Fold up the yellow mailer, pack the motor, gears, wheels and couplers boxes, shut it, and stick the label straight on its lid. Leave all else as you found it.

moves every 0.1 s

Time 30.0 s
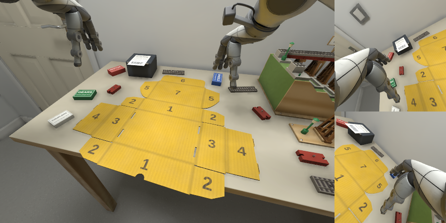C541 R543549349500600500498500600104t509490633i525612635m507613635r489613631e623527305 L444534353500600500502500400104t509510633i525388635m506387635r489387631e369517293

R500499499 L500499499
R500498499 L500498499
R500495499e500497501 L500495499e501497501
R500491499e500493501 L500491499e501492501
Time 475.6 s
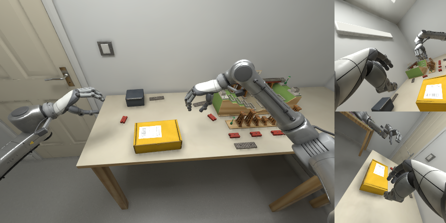C541 R530602371484599502402484513032t515528634i525576635m506576636r489576631e614591305 L426594367573557539456582462049t513482634i525417635m507417635r489416631e360601258

R451514494501492496500t502510500i500489500m500489500r500489500
R452514494501493496500t500502500i500499500m500499500r500494500
R452515494500493497500t501515496i499492498m500496498r500495500
R452515494500493497500t500499500i500498500m500497500r500499500
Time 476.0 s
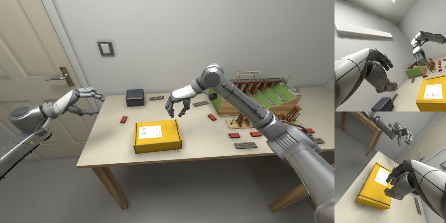C541 R508609369490600500400490501014t517538633i525567635m506569635r489567631e599593314 L426593367573557539456582462049t513482634i525417635m507417635r489416631e360601258

R452515494500493496500t500502500i500496500r500497500
R452515494500493496500t499495502i500500501m500499501
R452515494501493497500t501514496i499493498m500497498
R454517494501494497500t500499501i500500501m500499500
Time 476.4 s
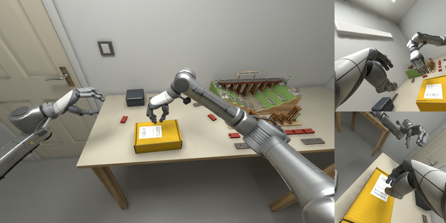C541 R487617367497600499400497491006t517542633i524563634m506565634r489565631e582593321 L426594367573557539456582462049t513482634i525417635m507417635r489416631e360601258

R459525494t500503499i500498500m500498500
R466533495t500508497i499495498m500496499
R476536496t499497501i500501500m501500500
R485532497501500501500
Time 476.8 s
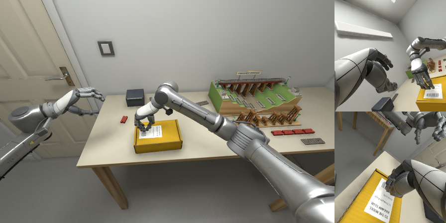C541 R473631365498600499401498489003t517543633i524562634m506563634r489565631e569598321 L427594367573557539456582462049t513482634i525417635m507417635r489416631e361601258

R494523498
R499515498
R501507498
Rt500499500
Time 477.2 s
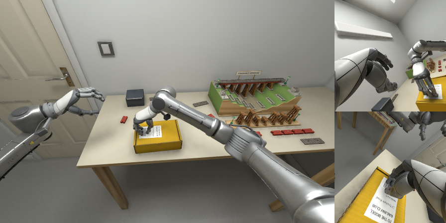C541 R471635366498600500401498489011t516537634i525565635m507565635r489565631e566601321 L427593367573557539456582462049t513482634i525417635m507417635r489416631e360601259

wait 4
Rt500499501
hold
Rt500498501
hold
R502504499t499496500i500502500m499502500r500502500
R507494500t499492500i500505500m499506500r500506500
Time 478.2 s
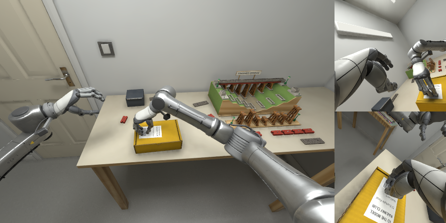C541 R471635366498600500401498489012t516537634i525565635m507565635r489565631e566600321 L426594367573557539456582462049t513482634i525417635m507417635r489416631e360601259

R513481500t498490500i500506500m500506500r500507500
R523467501t499494500r500505500
R533463502t500499500i500501500m500501500r500501500
R538466502499502502500t500499500i500503500m500503500r500503500
